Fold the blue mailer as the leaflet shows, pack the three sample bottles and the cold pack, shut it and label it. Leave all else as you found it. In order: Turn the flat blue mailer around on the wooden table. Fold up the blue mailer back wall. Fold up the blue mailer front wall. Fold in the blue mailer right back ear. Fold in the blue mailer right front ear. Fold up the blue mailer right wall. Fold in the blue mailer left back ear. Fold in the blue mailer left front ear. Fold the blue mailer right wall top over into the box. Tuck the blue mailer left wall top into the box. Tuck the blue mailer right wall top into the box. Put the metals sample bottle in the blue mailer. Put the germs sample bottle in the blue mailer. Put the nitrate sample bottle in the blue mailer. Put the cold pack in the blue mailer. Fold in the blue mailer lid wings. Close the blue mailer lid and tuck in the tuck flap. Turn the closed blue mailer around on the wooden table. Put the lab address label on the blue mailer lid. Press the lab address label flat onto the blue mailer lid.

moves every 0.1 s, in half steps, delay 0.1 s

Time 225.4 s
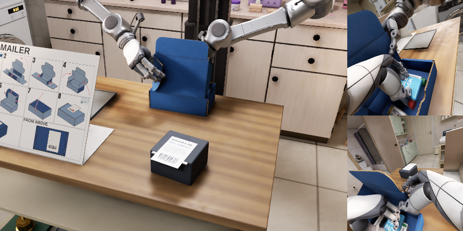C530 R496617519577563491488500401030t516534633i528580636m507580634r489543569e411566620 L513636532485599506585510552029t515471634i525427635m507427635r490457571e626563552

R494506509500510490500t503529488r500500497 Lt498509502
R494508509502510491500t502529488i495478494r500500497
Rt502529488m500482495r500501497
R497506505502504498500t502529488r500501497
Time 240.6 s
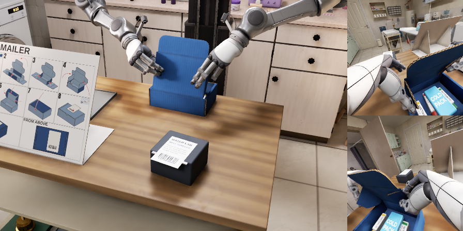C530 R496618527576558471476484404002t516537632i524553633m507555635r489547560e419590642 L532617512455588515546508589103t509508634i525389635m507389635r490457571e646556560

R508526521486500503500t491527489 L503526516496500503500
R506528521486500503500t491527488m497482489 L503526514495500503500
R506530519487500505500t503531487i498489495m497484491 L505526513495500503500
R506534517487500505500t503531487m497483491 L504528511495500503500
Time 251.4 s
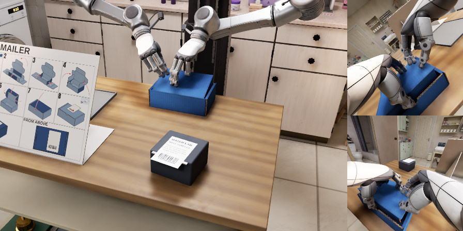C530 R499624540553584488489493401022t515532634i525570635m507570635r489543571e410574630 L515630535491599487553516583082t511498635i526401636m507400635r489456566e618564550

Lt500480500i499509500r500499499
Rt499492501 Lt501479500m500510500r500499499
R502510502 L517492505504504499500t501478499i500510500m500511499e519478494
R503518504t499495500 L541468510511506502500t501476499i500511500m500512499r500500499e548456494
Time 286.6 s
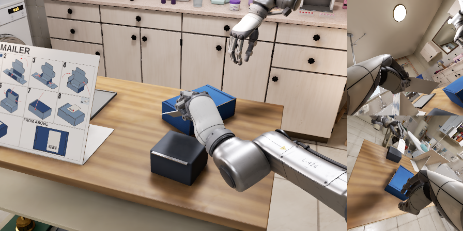C530 R563608534499600500421499439024t515530634i526571635m506571636r489543572e638492559 L514604436451545575525589462000t518452632i525442636m507442634r489454560e593582320

R466516513500488498500e459524482 L530498557500478502500t500474486e526552537
R464516514500488498500e464532485 L533496559500478502500t499474487
R450518516500486500500e457540480 L533500569500472500500t499474487
R431520520500482500500e445554471 L540504586500464500500t499474487
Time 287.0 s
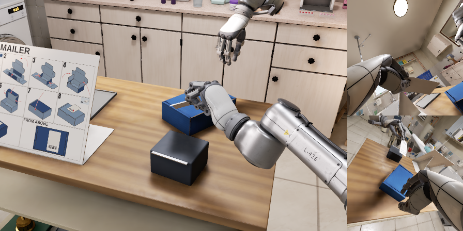C530 R553611537500600500427500431024t515530634i526571635m506571636r489543572e629498555 L520603450438544565530590469000t518452632i525442636m507442634r489454560e594589329

R421522524500478500500e439570464 L547508599498462500500t499474487
R421522524500478502500e444588465 L548510604498464500500t499474487
R444514518500484502500e465576477 L546510605498466500500t499474487
R477506509e486540491 L546510605500466500500t499474487
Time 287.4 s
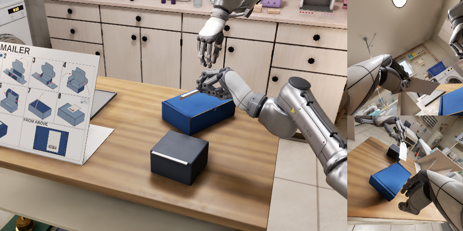C530 R538616542501600500439501421024t515530634i526571635m506571636r489543572e617514548 L529605471423544545538590477000t518453632i525442636m507442634r489454560e597600355

Re498510498 L548508604500464502500t499474487
L550510602500464502500t498474487
L546510603500466500500t498474487e552500663
L544512605500466500500t498474487e528466666
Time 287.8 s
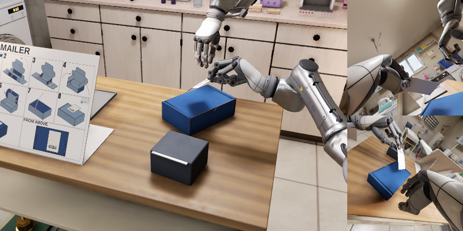C530 R537615543500600500439500421024t515530634i526571635m506571636r489543572e617515548 L539607493414544524543590489000t518453632i525442636m507442634r489454560e608605389

L534508577500474502500t498474487i496518491e508458625
R502500498 L517500533t498474487e502476557
L505498503t498474487i495517492e499492515
Lt498473486i494514493e498498502
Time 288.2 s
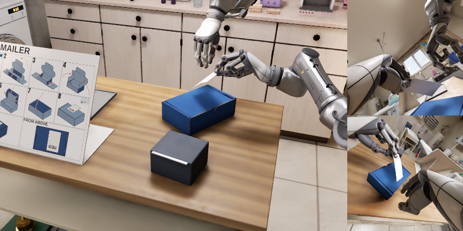C530 R537616543500600500439500421024t515530634i526571635m506571636r489543572e617514548 L543608503411544513543590494000t518453633i528444635m507441634r489454560e609600405

L502500498500500500500t498473486
Lt498474487i494515493
Lt498474487
R502500498 Lt498474487i495517492
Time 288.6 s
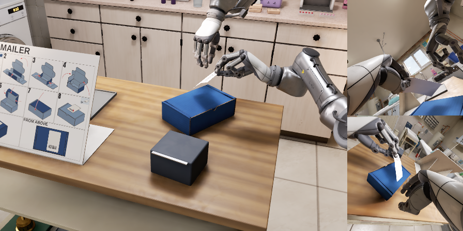C530 R537616543500600500439500421024t515530634i526571635m506571636r489543572e617515548 L543608503411544513543590494000t518453632i523442635m507443633r489454560e610600405

Lt498474487i497520490m499511494
Lt497474487i499521489
Lt497474487i497520490
Lt497474487i495515493m497513493
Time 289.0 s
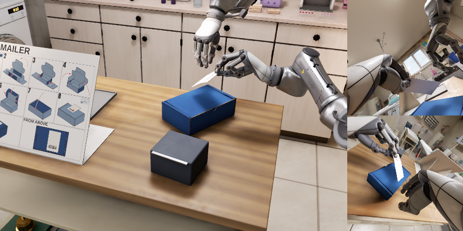C530 R537616543500600500439500421024t515530634i526571635m506571636r489543572e617515548 L543608503411544513543590494000t518453633i526443635m509442634r489454560e610600405

Lt497474487i496516493
Lt497474487e467482501
Lt497474487i496518491m500512493e439462502
Lt497474487i495516492e436454507
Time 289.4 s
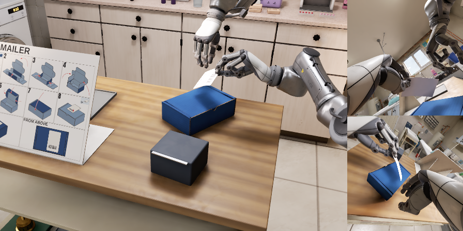C530 R537616543500600500439500421024t515530634i526571635m506571636r489543572e617515548 L543608503411543514543590494000t518453633i527443635m505442634r489454560e603596405

Lt496474487e441450512
L496504499500496498500t496474487i496517492e454450524
L483514508500488498500t496475487i499521490m499510494e483454548
L476522513500482498500t496475487i500523489e511466565
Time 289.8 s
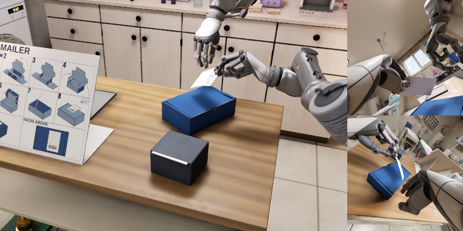C530 R537616543500600500439500421024t515530634i526571635m506571636r489543572e617515548 L541610504410543510543590496000t518453632i521442635m506444633r489454560e594586411

L482530512500484498500t495475487e529482559
L491534506500490498500t495474487i498519491e531494543
L504528497t495474487i497517492
L513524493t495474487
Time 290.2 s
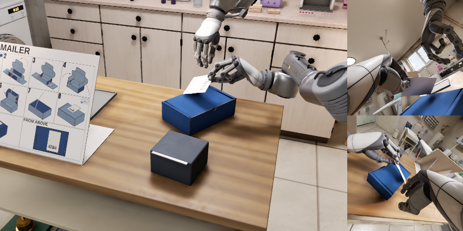C530 R537616543500600500439500421024t515530634i526571635m506571636r489543572e617515548 L539616505410544503544590499000t518453632i522443635m506443633r489454560e600584420

L515524493500500500500t494474487i499519490
L515524493t494474487i499520490
L513524493t494474487
L511526494t493474487i498518492
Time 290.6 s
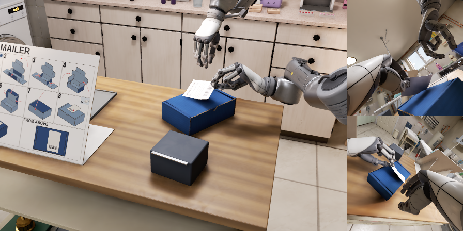C530 R537616543500600500439500421024t515530634i526571635m506571636r489543572e617515548 L542621504410544503544590499000t518453633i526443635m506443634r489454560e603586421

L511526494t493474487i496514494e513500512
L511522494t493474487i497515493e509496512
L505512497t493474487i498518491e506496509
Lt493474487i497517492m500511494
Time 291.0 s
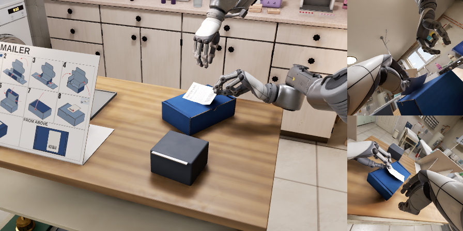C530 R537616543500600500439500421024t515530634i526571635m506571636r489543572e617515548 L543626504410543503543590499000t518453633i526443635m506443633r489454560e606586423

Lt492474487i496515493
Lt492473486i495511495m499513493
Lt493473486i494508496
Lt492474487i495513494
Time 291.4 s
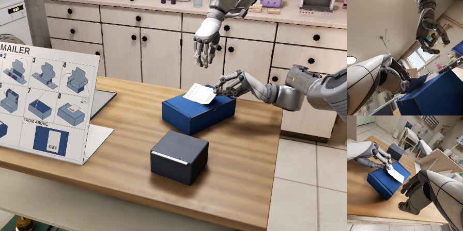C530 R537616543500600500439500421024t515530634i526571635m506571636r489543572e617515548 L543626504410544503544590499000t518453632i527442635m506443634r489454560e606586423

L501500496t492474487i495516493
Lt492474487i495517492
L501500496t492474487i496518492m500511494
Lt492474487i497520491
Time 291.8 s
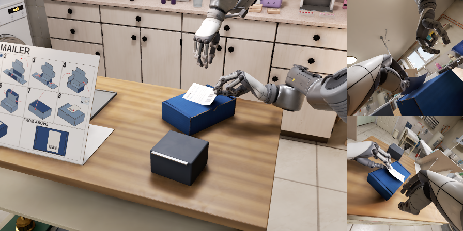C530 R537616543500600500439500421024t515530634i526571635m506571636r489543572e617515548 L543626503410544503544590499000t518453632i523442635m506444633r489454560e605586422

Lt492474487
Lt492474487i496516493
R497502474 L499500496500504500500t492473487i495512495m498513493
R490504443e495508497 L499500496500510500500t492473487
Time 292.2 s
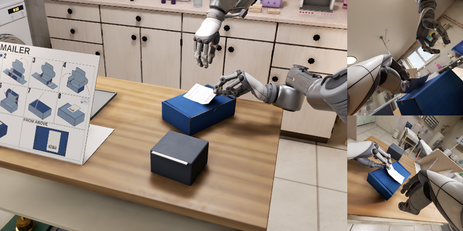C530 R536616541500600500439500421024t515530634i526571635m506571636r489543572e617514547 L543626504410544504544590498000t518454633i526443635m509443634r489454560e605586421

R487506425e498514498 L498502492500514500500t492473487i496514493
R486504423e495512495 L499502494500514500500t492473487i496516493m496512493
R486504423e493516493 L499502496500514500500t492473487i496515493
R488508423e489518488 L499500496500514500500t492473487
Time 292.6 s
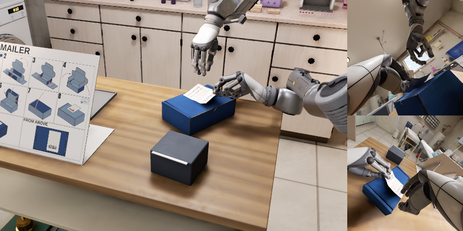C530 R533617524500600501439501421024t515530634i526571635m506571636r489543572e616517546 L543626503411544513544590493000t518454633i526443635m508443634r489454560e599588415

R492524430e486522480 L499502494500516502500t492473487
R498542439 L499504494502514502500t492473487
R500544461 L499502494502510500500t492473487
R503536485 Lt492473487
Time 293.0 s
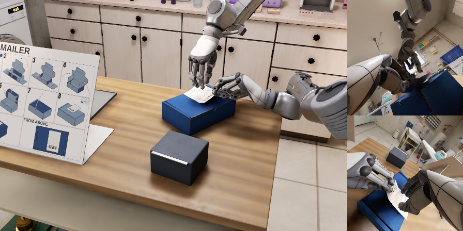C530 R531624512500600501439501421024t515530634i526571635m506571636r489543572e613522543 L542627503413544522543590490000t518454633i526443635m508443634r489454560e595588409

R504528497 Lt492473487
R502526500 L502500500t493473487
R502520498 Lt493473487
Lt493473487
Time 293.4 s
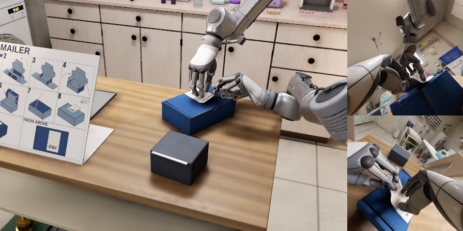C530 R532629512500600500439500421025t515530634i526571635m506571636r489543572e612527542 L542627503413544522543590489000t518454633i526443635m508443634r489454560e595588409

Lt493473487
Lt493473487
Lt493473487
R502506498500496500500 L502500500500498500500t493473487
R502506498500492500500t500502499 L504500501500494500500t493473486
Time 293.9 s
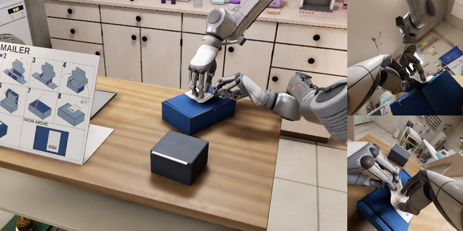C530 R532629512500600500439500421025t515530634i526571635m506571636r489543572e612527542 L542627503413544522543590489000t518454633i526443635m508443634r489454560e596588409

R502506498500490500500t500502500 L504500501500490500500t493473486
R504506497500490500500 L504500501500490500500t493473487
R504506497500490500500t500503500 L505500503500490500500t493473487
R504506497500490500500 L504498501500490502500t493473487
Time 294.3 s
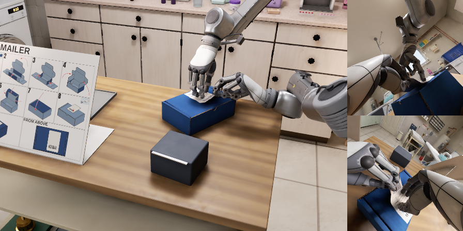C530 R532629512500600500445500417025t515530635i526571635m506571636r489543572e611528541 L543627503412544516543590492000t518454633i526443635m508443634r489454560e599588414

R502506498500492500500 L504498501500492502500t493473487
R502506498i500499500 Lt493473486
Lt493473486m498513492
Rt501503499 L502500498t493473487i496514494
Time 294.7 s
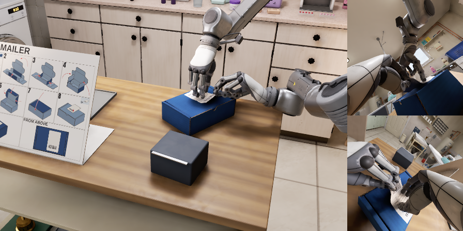C530 R532629512500600500448500414025t515530635i526571635m506571636r489543572e611528540 L543626504411543512543590494000t518454633i526443635m508443634r489454560e601588416

Lt493473486
R504508497504500499500 Lt493473487m496514492
R501512496509500496500 L500500498t493473487
R501514496511500494500 L498500498t493473487
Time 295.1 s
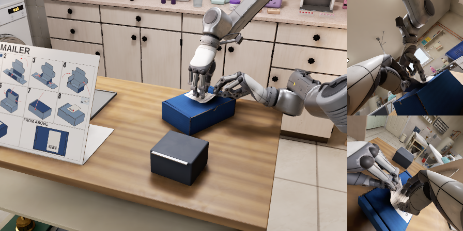C530 R532630511501600502448502414025t515530634i526571635m506571636r489543572e610527538 L543627504411544512543590494000t518454633i526444635m510443634r489454560e601588416

R501518496512500491500e485506477 L496498499t493473487i496513494
R501520496512500491500e485510477 Lt493473486m496514491
R502522498512500491500t501504500i499500501e485514477 Lt493472486
R504524499509498494500e490514482 Lt493472486i496512494
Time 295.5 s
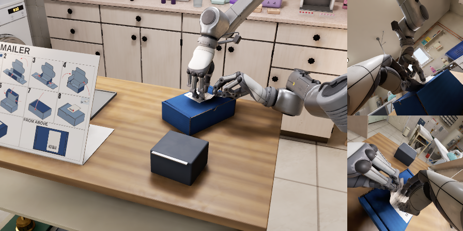C530 R531630511507599511448513415024t515530634i526569635m506570635r489543572e606526534 L543627503411544512543590494000t518454633i526444635m507442634r489454560e601588416

Lt493472486m500513492
Ri500503501m501502501 L502500500t493472486m501512493
Rt501506499 Lt493472486
Ri500504501 Lt498476489i497511495
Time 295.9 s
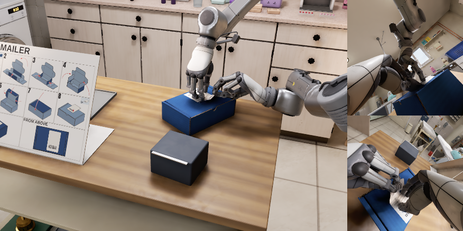C530 R531630511508599513449515415023t515529635i525568635m507569635r489543572e606526533 L543627503411544512543590494000t518454633i526444635m507442634r489454560e601588416

Lt496489496i498505498m499506497
Rt501506499i500505501m501503501 Lt500501500i499500500m499500500
Li500499500m499499500
Rt501506499i500505501m500503501
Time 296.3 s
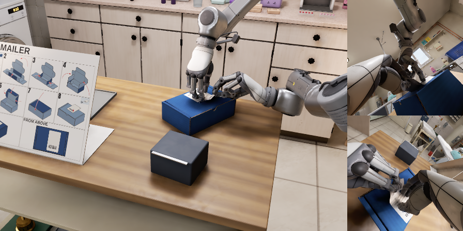C530 R531630511508599513449515415024t515530634i525569635m507570635r489543572e606526533 L543626504411543512543590494000t517457634i526443635m507442634r489454560e601588416

Rt501507499i500505501 Lt500499500i501499500m500499500
Lt500500499i500498500m500498500
Ri501505502m500503502 Lt499505499i500493500m500494500r500501502
Ri501505502 Lt499509499i500491500m500492500r500501505
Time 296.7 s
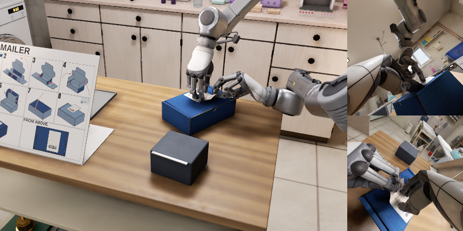C530 R531630511508599513449515415024t515530635i525570635m507570635r489543572e606526533 L543626504411543512543590494002t517459634i526442635m506440634r489454560e601588416

Lt498509501m500494501r500501506
R504524501504500497500i501506502 Lt499507501i500496501r500501506
L504500497t499505501r500501505
Rt501506498 L511496496t499504501i499499500r500501504
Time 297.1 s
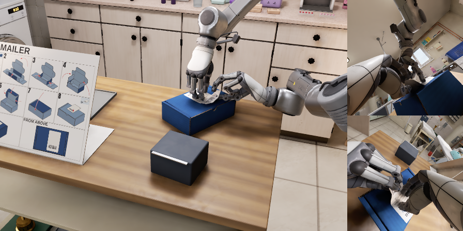C530 R531630511508599513449515415023t515531635i525569635m507570635r489543572e606526533 L543626504411543512543590494019t516468634i526433636m506433635r489456568e601588416

R507524503i501507501m500504502 L517494494t500502500r500501503
L521492494t500499500
Ri501507502 L525490493500500498500t501497499
Rm499504502 L529488494t501495499e489502488
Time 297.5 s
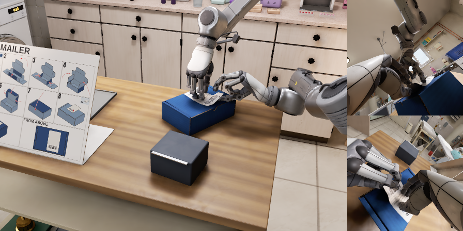C530 R531630510508599514449516415023t515531634i526570635m507570635r489543572e606525533 L545625503411543512543590494025t515473635i525432635m506433635r489457571e600589414

L535486493t501493499e489502488
Ri500508502 L542484493t502492498e493504485
Rt501504500 L547480492t502491498e495506485
Ri500506501m500504502 L545480489t502492497e495506485
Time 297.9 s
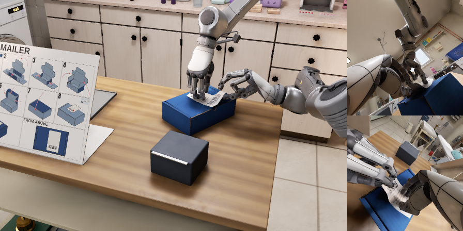C530 R531630510508599513449516415022t516534633i526571636m506572636r489543572e606525533 L550622501411543512543590494022t515471635i525432635m506433635r489457571e599589411

Rt500501501i500505501m500502502 L531486494t502492497
R505526503502500500500t500501500m500503502 Lt500497499
Rt500499500i500506501m501503502 L500504500t499502501
Rt499497500m501504502 Lt499503502
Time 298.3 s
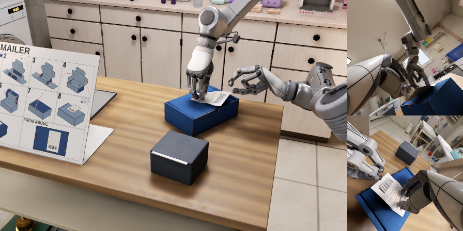C530 R531630510507599513449515415019t516534634i526569635m506570635r489543572e606526533 L555620500411544512543590494015t516464633i525432635m506433635r489457571e598590410

hold
Ri500508502m501505502
Rt500499500
L498504502
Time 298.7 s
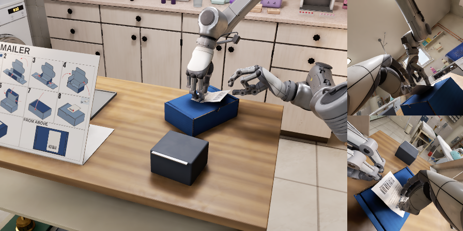C530 R531630510507599513449515415022t515531634i525569635m507569635r489543572e606526533 L555620500411544512543590494018t516466635i525432635m506433635r489457571e598590410

Rm501506503
Ri500508502
hold
Ri501509502
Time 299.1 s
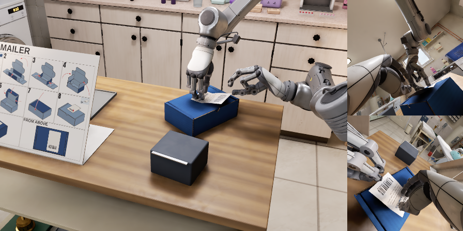C530 R531630510507599513449515415023t515531634i525570635m507570635r489543572e606526533 L555620501411544512543590494018t516466635i525432635m506433635r489457571e598590411

R505520505m501507503
R505510505i501509503
R505500503e502496502
R504492501e501496504
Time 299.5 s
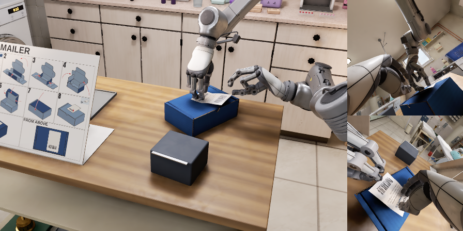C530 R531630511508599513449515415025t515531634i526572636m507572636r489543572e606525534 L555620501411544512544590494018t516466635i525432635m506433635r489457571e598590411

R505480505500502500500m500503502e507494515
R506466527493508506500i500499499m499499500e531496543
R508456549486512509500i499494498m499495498
R511454561482514512500i499493498
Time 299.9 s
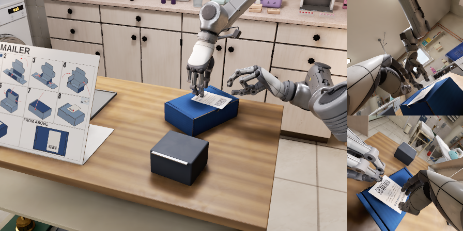C530 R532624515506599510446511417029t515531634i526576637m507575638r489543572e612524542 L555620501411544512544590494018t516466635i525432635m506433635r489457571e598590410

R507460552484512511500
R504480528491508506500m500499499
hold
hold
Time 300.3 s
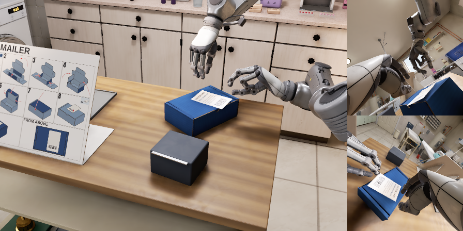C530 R533617524500600500439500420024t515531634i525571635m507571635r489543572e619523549 L555620501411544512544590494018t516466635i525432635m506433635r489457571e598590410

hold
hold
hold
R503500495
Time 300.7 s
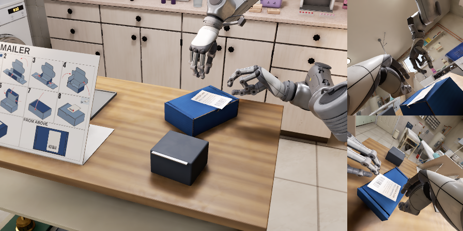C530 R533617524500600500439500421024t515531634i525571635m507571635r489543572e619523549 L555620501411544512544590494018t516466635i525432635m506433635r489457571e598590410

hold
hold
L503506475500518500500
L502514453500534500500t500502500i500499500m500498500
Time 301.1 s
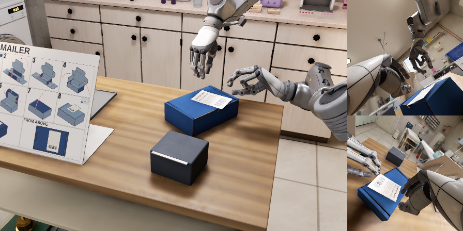C530 R533617523500600500439500421024t515531634i525571635m507571635r489543572e619523549 L555620501411544514543590493018t516466635i525432635m506433635r489457571e596590406

L495526444502540500500e440494400
L486536450502540502500e449486412
R502502500 L479544455500538502500e457484423
L476548462500536500500
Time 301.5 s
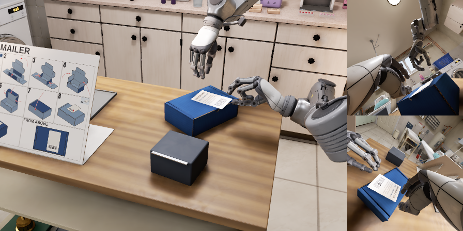C530 R533617523500600501439500421024t515531634i525571635m507571635r489543572e619523549 L554626491419543539539590481021t515468635i525431635m506431635r489457571e585588387

L475538479500522498500
L477524497
L480512510
L482504514
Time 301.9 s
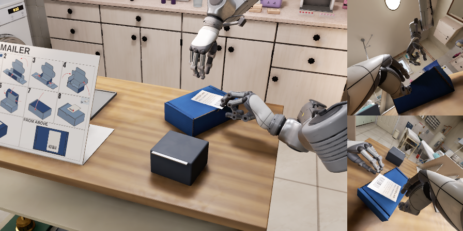C530 R533617523500600501439500421024t515531634i525571635m507571635r489543572e619523549 L548633488425544549537590476021t515468635i525431635m506431635r489457571e583587384

L490498510
L497494505
L498488502
L500484502
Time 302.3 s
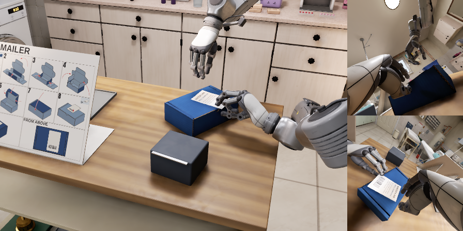C530 R533617523500600500439500421024t515531634i525571635m507571635r489543572e619523549 L546633491425544549537590476021t515468635i525431635m506431635r489457571e582587385

L501480504
L499480506e489486504
L500482508
L498484511
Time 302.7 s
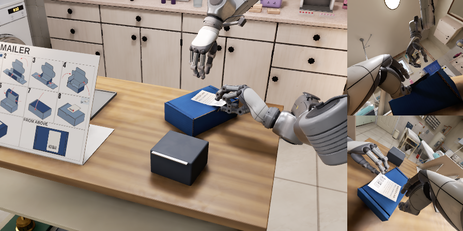C530 R533617523500600500439500421024t515531634i525571635m507571635r489543572e619523549 L546628492425544549537590476021t515468635i525431635m506431635r489457571e580584385

L497484515
L499488516
L501492516
L501496514
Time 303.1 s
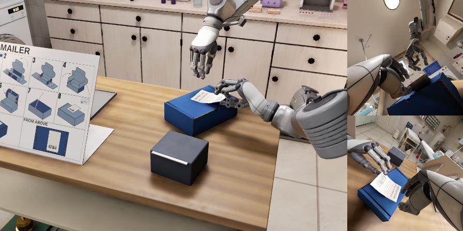C530 R533617523500600500439500421024t515531634i525571635m507571635r489543572e619523549 L545625496425544549537590476022t515469635i525431635m506431635r489457571e580583388

L502498508
hold
hold
hold
